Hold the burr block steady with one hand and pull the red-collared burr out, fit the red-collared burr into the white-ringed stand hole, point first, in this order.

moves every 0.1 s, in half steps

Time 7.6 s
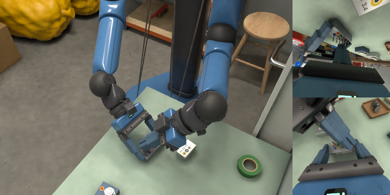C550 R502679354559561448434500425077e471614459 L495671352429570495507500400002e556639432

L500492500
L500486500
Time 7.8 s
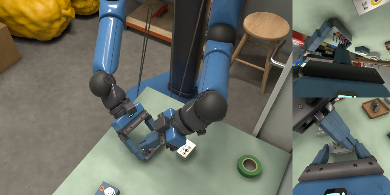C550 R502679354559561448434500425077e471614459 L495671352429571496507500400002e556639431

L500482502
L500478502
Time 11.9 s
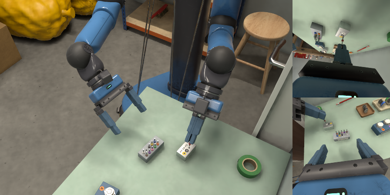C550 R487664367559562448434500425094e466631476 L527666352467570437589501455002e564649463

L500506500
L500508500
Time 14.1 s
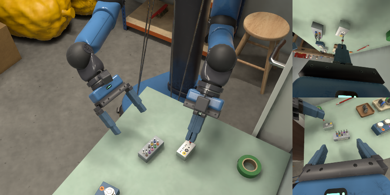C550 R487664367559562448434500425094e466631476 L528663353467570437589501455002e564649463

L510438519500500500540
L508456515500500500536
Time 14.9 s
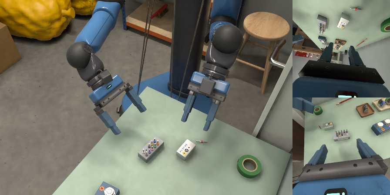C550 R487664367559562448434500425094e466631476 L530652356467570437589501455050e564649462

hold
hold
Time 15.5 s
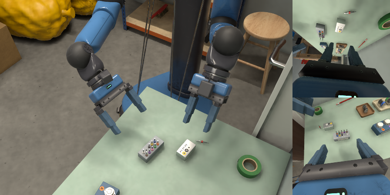C550 R487664367559561448434500425094e466631476 L531656357470577443581489443041e563649459

L519540508511544457500
L517540510513546459500
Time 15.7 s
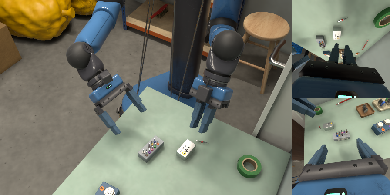C550 R487664367559562448434500425094e466631476 L533660358475584451568479429015e563648456

L515540510514546461500
L515538510514548463500
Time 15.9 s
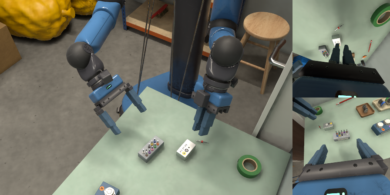C550 R487664367559562448434500425094e466631476 L535665359480589460550475417015e562647453

L513538510516550468500
L511538507518552470500
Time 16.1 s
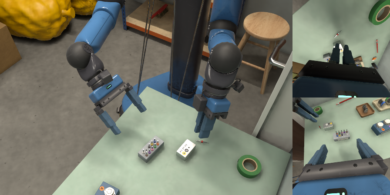C550 R487664367559562448434500425094e466631476 L537669360485594469530475408015e561647450

L511536507519552472500
L509530509521550474500
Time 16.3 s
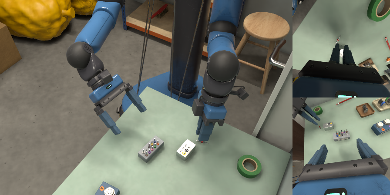C550 R487664367559562448434500425094e466631476 L538674361490597479508480402015e560645446

L507522507518542480500
L506516505514534487500
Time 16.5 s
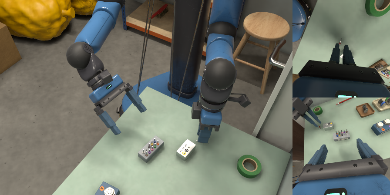C550 R487664367559562448434500425094e466631476 L539676361495599487490487401015e559644442

L504512504511524491500
L502506504507514495500
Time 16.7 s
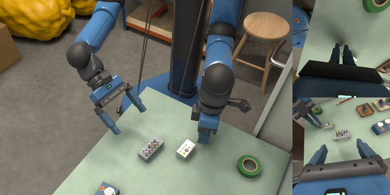C550 R487664367559562448434500425094e466631476 L539678362497600492480492402015e558643441

hold
L500500500
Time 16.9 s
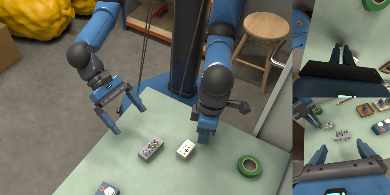C550 R487664367559562448434500425094e466631476 L539678362498600493477493403015e558643440

L500500500500500500500
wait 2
L500506500504502498500
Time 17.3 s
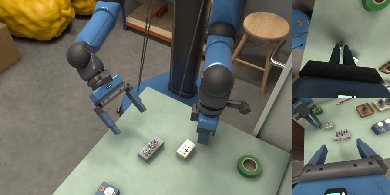C550 R487664367559562448434500425094e466631476 L539678362498600493477493403015e558643440

L500514500508502497500
L500516500508502497500
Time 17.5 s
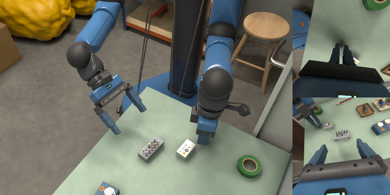C550 R487664367559562448434500425094e466631476 L539680362499600497476497403015e558643439

L500514500508500499500
L500512500
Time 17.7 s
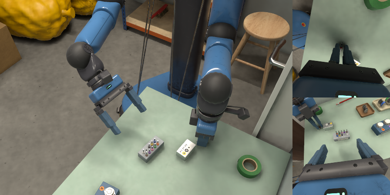C550 R487664367559562448434500425094e466631476 L539682362500600500476500403015e557642438

L500508500
hold
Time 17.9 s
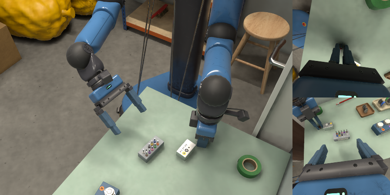C550 R487664367559562448434500425094e466631476 L539683362500600500476500403015e557642437

hold
L500500502500500500485
hold
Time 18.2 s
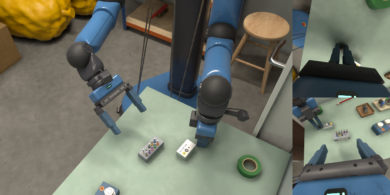C550 R487664367559562448434500425094e466631476 L539683362500600500476500403015e558642437

hold
hold
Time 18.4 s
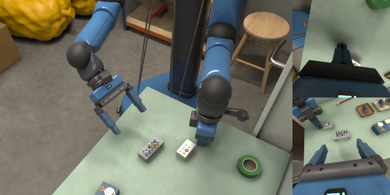C550 R487664367559562448434500425094e466631476 L539683362500600500476500403006e558642438

hold
hold
L502496500500508500500
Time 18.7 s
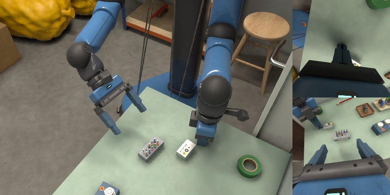C550 R487664367559562448434500425094e466631476 L539683362500600500476500403006e557642438

L502494500500518500500
L504494500500530500500
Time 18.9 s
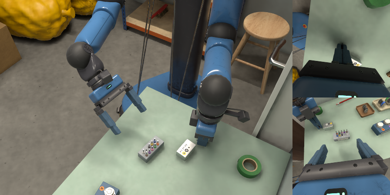C550 R487664367559562448434500425094e466631476 L539682362500600500469500405006e558642437

L504494502500542500500
L504496502500548500500
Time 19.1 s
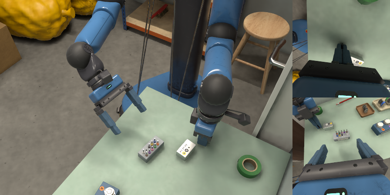C550 R487664367559562448434500425094e466631476 L540682362500600500455500411006e558642438

L506500503500548500500
L506502503500544500500
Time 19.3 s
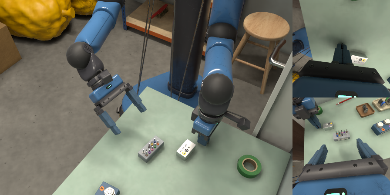C550 R487664367559562448434500425094e466631476 L540682362500600501439500421006e558642438

L504502502498536500500
L502504502498526500500
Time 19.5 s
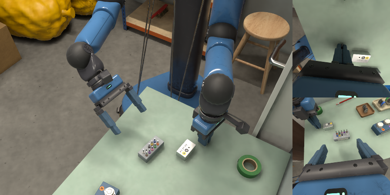C550 R487664367559562448434500425094e466631476 L541682363500600500428500431006e558642438

L502504500500516500510
L500502500500506500508
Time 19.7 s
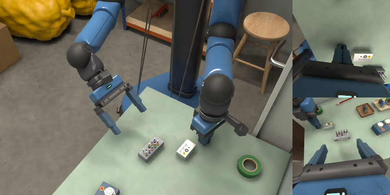C550 R487664367559562448434500425094e466631476 L541682363500600500423500436006e558643439

L500500500500502500500
hold
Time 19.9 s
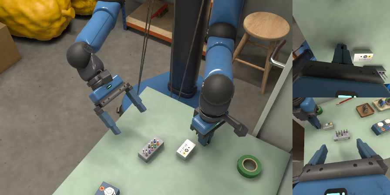C550 R487664367559562448434500425094e466631476 L541683363500600500423500437011e558643439

hold
hold
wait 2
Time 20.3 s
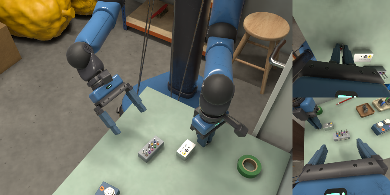C550 R487664367559562448434500425094e466631476 L541683363500600500423500437014e558643439

L500490500496500498500
L500482500493500493500
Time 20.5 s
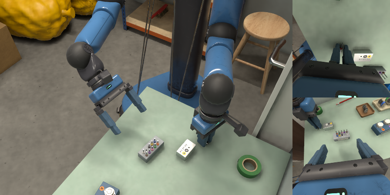C550 R487664367559562448434500425094e466631476 L541682363501600499423500437014e558643439

L500482502487500488500
L500484502481500486500
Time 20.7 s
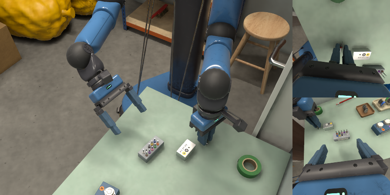C550 R487664367559562448434500425094e466631476 L541680363505600494423500437014e557643440

L500490502474500479500
L500492500467500472500
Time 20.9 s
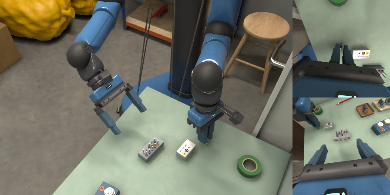C550 R487664367559562448434500425094e466631476 L541678363513598485423500437014e557645445

L500494502463500468500
L498494502461500467500
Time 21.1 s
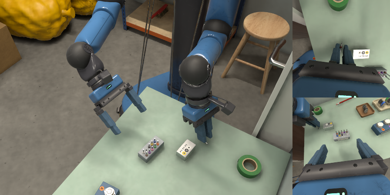C550 R487664367559562448434500425094e466631476 L541678363524593471423501436014e556646450

L498496502461500469500
L500498504461500469500
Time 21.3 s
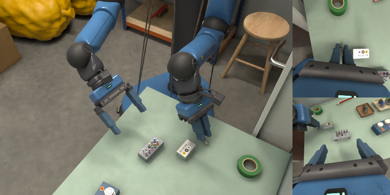C550 R487664367559562448434500425094e466631476 L541677363535584458423500436014e557648456

L500498504461500469500
L498500502463500470500
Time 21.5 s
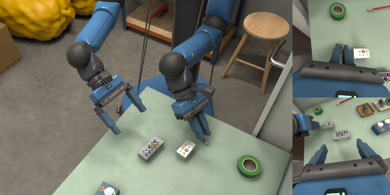C550 R487664367559562448434500425094e466631476 L541677363544572446423500436014e558649461

L496500502469500474500
L496502502476500479500
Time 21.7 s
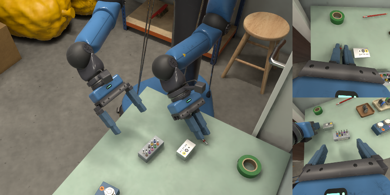C550 R487664367559562448434500425094e466631476 L540677364551560438423500436014e558649463

L500502502483500486500
L502502502491500493500
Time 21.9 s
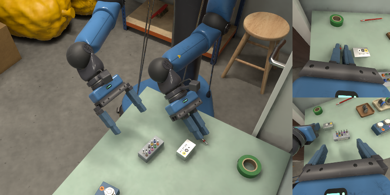C550 R487664367559562448434500425094e466631476 L540677364554552434423500436014e559649464

L500500502496500498500
hold
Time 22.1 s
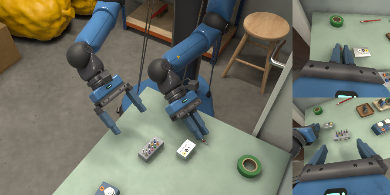C550 R487664367559562448434500425094e466631476 L540677364555550433423500436014e559649465

hold
L500504500
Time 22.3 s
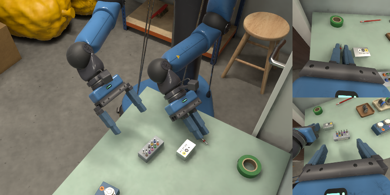C550 R487664367559562448434500425094e466631476 L540678364555550433423500436014e559649465

L500510500
L500510500
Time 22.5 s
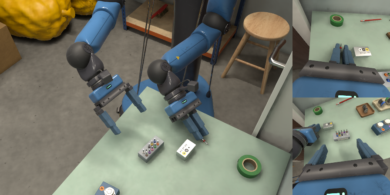C550 R487664367559562448434500425094e466631476 L540679364555550433423500436014e559649465

L500506500
L502504500
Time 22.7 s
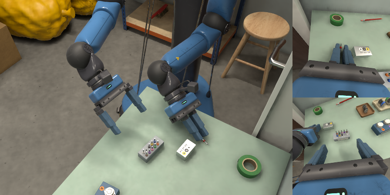C550 R487664367559562448434500425094e466631476 L540679364555550433423500436014e559649465

hold
hold
L500500502500500498486
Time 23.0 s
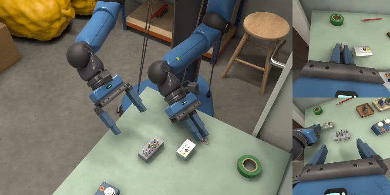C550 R487664367559561448434500425094e466631476 L540680364555550433423500436014e559649465

hold
hold
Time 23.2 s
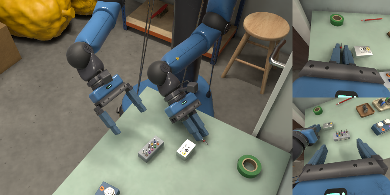C550 R487664367559562448434500425094e466631476 L540680364555550433423500436014e559649465

hold
hold
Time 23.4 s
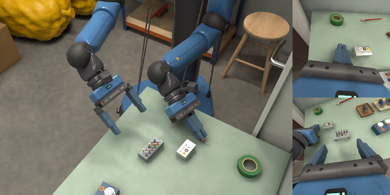C550 R487664367559562448434500425094e466631476 L540680364555550433423500436003e559649465

hold
hold
hold
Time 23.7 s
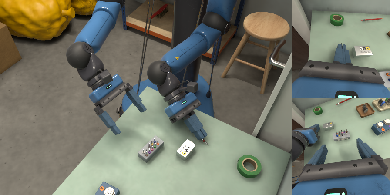C550 R487664367559561448434500425094e466631476 L540680364555550433423500436002e559649465

L500496500
L500490500500500502500
